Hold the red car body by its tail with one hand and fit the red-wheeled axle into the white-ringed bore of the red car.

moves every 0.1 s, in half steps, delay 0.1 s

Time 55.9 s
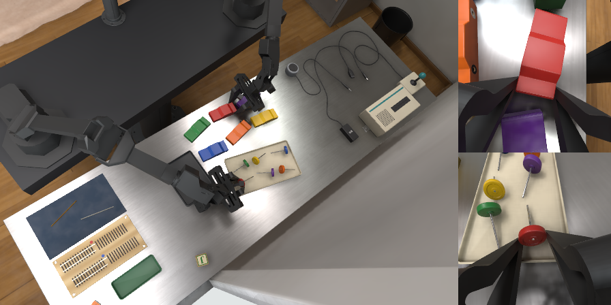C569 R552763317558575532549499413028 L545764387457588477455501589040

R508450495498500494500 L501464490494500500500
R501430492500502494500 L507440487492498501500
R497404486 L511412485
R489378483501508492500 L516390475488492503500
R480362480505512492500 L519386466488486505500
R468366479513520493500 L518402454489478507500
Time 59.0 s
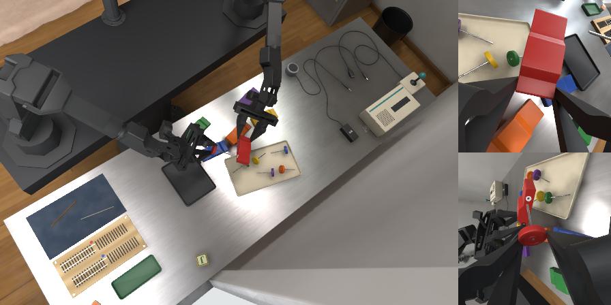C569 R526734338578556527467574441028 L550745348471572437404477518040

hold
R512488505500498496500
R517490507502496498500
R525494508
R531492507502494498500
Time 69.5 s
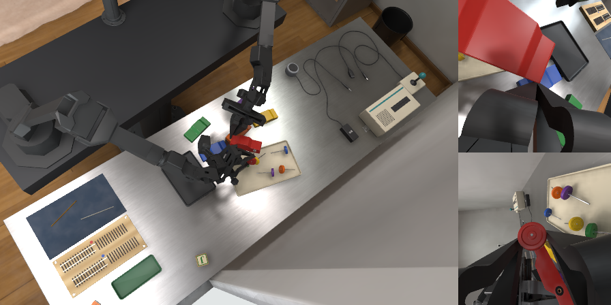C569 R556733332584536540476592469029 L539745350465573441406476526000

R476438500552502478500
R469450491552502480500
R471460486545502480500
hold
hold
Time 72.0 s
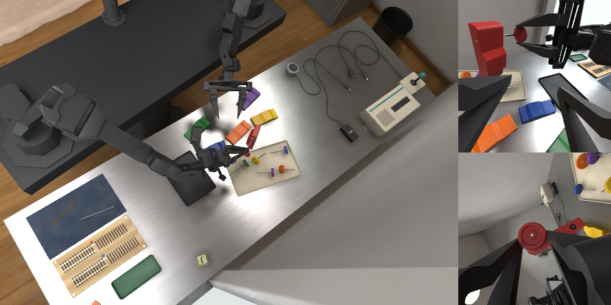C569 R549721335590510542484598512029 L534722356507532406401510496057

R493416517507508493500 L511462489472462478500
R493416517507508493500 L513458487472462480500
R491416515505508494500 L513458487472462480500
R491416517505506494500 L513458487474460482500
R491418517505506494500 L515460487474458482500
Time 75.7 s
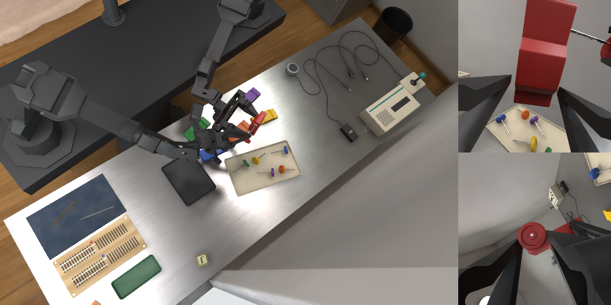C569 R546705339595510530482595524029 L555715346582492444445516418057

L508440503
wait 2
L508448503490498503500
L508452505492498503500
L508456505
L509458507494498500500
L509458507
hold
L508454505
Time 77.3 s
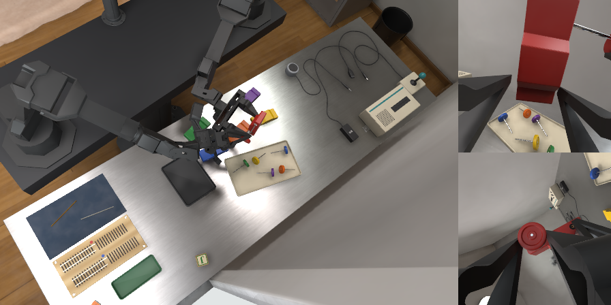C569 R546705339595510530482595524029 L555717347582493444445518418057

L508450503490500501460
L508448503490498501460
L506448503490498503490
L506448503490498503490
L506448501490500503490
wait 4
R503456512501498490507
R509462513501498492500
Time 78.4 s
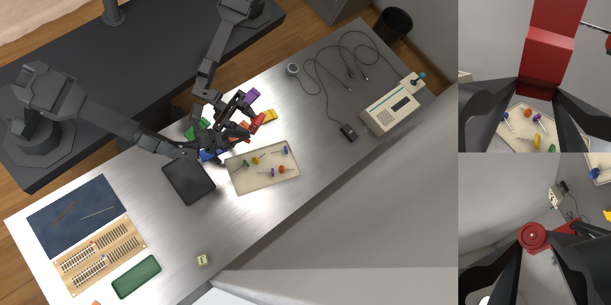C569 R546705339595510530482595524029 L555717347582493443445518418040

R514462519
R518462525
R518464527 L506450503
R516464527
R516464523
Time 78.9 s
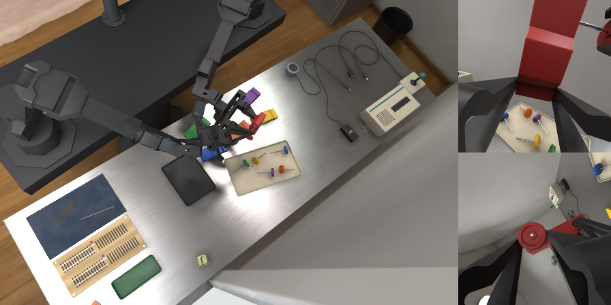C569 R548704341595509530483596524029 L555717347582493444445518418040

R514464523
hold
R507466515501498492500
hold
hold
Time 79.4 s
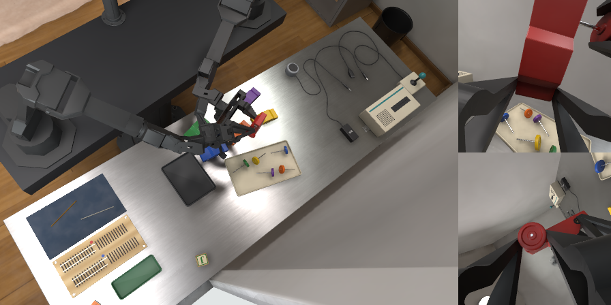C569 R549704343595509530483595524029 L556717347582493444446518418040

hold
R505466512499498492518
hold
hold
hold
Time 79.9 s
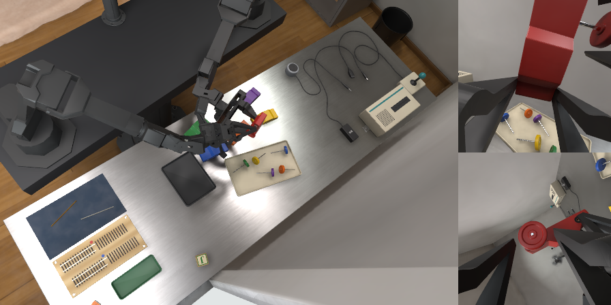C569 R550704343595509530483595524047 L556717347582493444446518418040

R500468506
R492462497 L500450504484500505500
R483454487 L500450504479500510500
R476450480 L500450502473500514500
R476440472499500492500 L500450502471500514500
R484420471497502488500 L500450502469502515500
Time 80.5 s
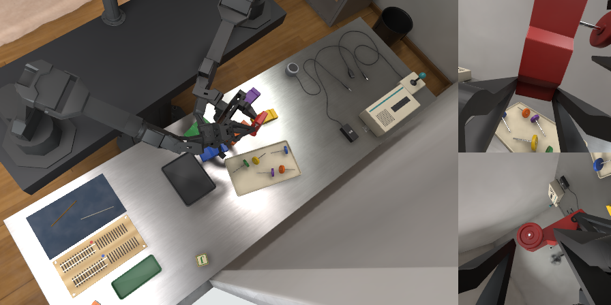C569 R548704342594510531482595524047 L556717347583493444445511417040

R494406478 L500450502471502514500
R501400492 L500452500475502512500
R506396501497500488500 L500452502481500508500
R504408504
R500424506
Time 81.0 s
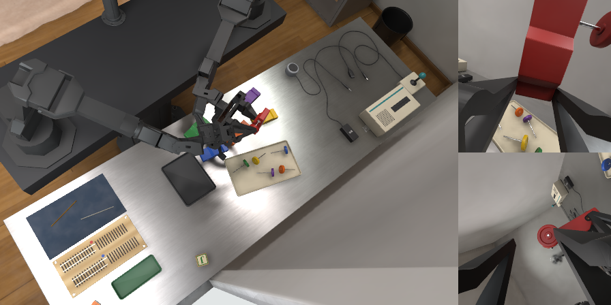C569 R548697339595510531482595524047 L556717347583493444444499417040

hold
hold
R501456512499498490500
R507468517499498492500
R512472523
R516474529
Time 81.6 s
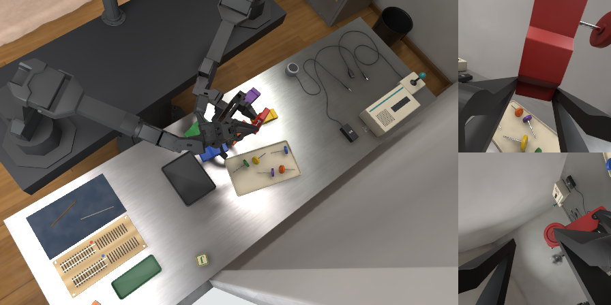C569 R549695340595509531483596523047 L556717347583493445444498417040

R519476531
R519472533
R517472539
R518470543
R516470543
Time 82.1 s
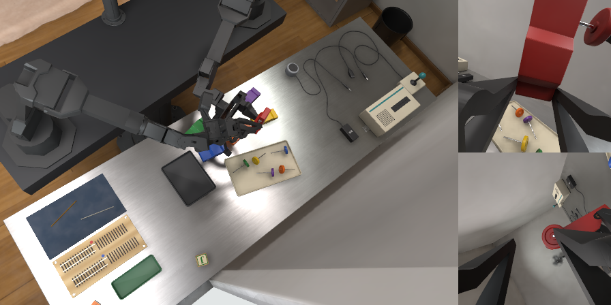C569 R552696342595510530483596523047 L556717347583493445445498417040

R514470543
hold
R507470532
hold
hold
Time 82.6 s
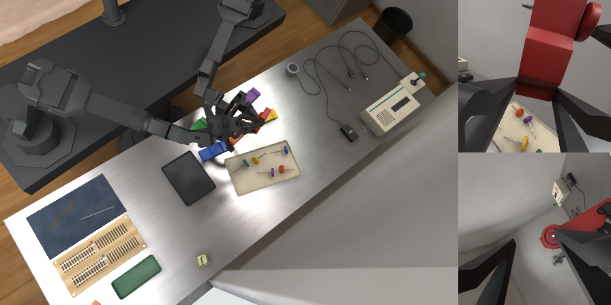C569 R554696345595510530483596523047 L557717347583493445445498417040

hold
R495462512
R486456503499498492500
R471448486
R455438468501500492500 L494452499490504503500
R433428443499506490500 L494452499490510505500
R415426425499512490500 L492452499493520509500
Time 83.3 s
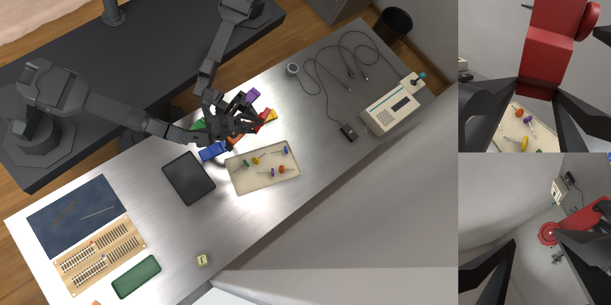C569 R552696345594510531482596523047 L557717347583493445445498417040

R399430420499518490500 L492450503497530514500
R387432423499520490500 L495444506500538518500
R381436426499522492500 L497446512502542520500
R379440426499522492500 L499450516504542520500
R382444428499522492500 L502454520505542518500
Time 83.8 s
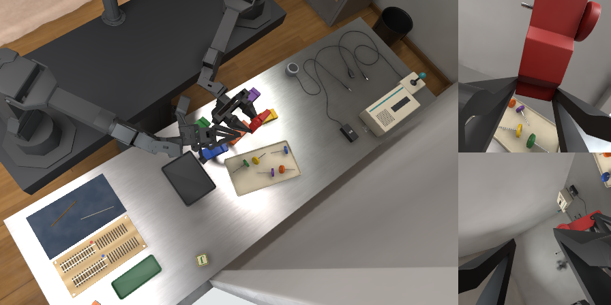C569 R534690330597509521486596524047 L554717347571502430430495429040

R388448433499522492500 L498458522507542517500
R407454446500518494500 L496458526509544517500
R431460462500512494500 L494462529509544517500
R456468478 L493464533511544517500
L493468537513542515500
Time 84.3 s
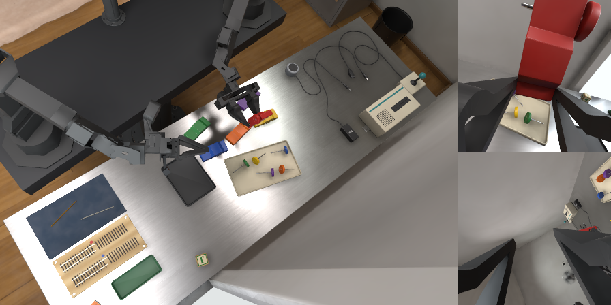C569 R515685318599508508490596526047 L553718351547518414413492451040

L491470539515542515500
L492474543515542513500
L490476545515542513500
L490480547517542509500
L490484547519542506500
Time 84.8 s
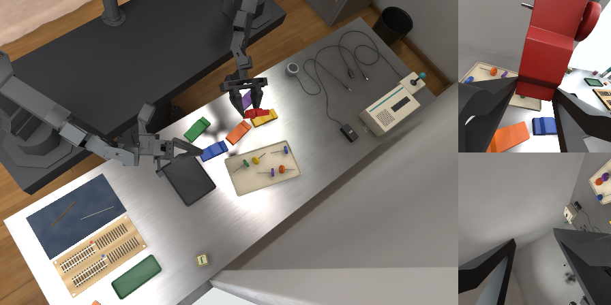C569 R513685317599509507490596526047 L550720358518535408403489476040

L488484547518542504500
L489482541516538503500
L493480535514532499500
L494480529512530499500
L494484529516532497500
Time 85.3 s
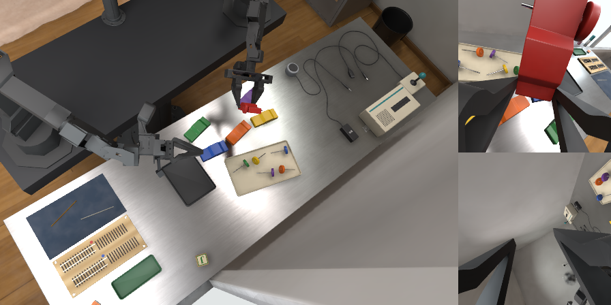C569 R513685317599509507490596526047 L547723367492550414401487501040

L492490529518534497500
L492494529519538492500
L494492523519538492500
L496496522521540492500
L496506522523540490500
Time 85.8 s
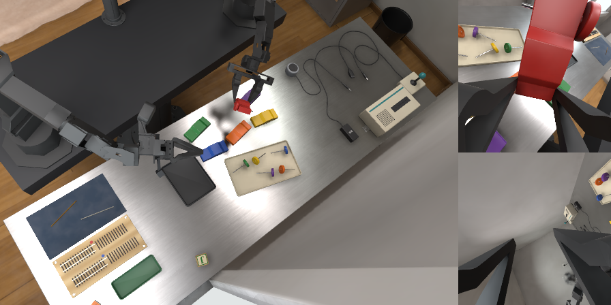C569 R513685317599509507490596526047 L545729374475564428403487522040

L498516522523540488500
L498516520523540488500
L497514516521540486500
L497512514521538484500
L499512512521540482500
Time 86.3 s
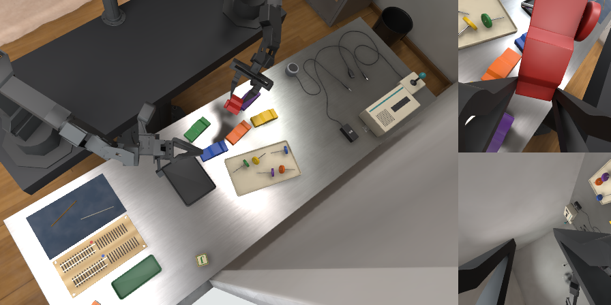C569 R513685317599509507490596526047 L543735380463579451412487546040

L497512510521540482500
L497510508519540482500
L496510504516540481500
L494510502516542479500
L492512501516542477500
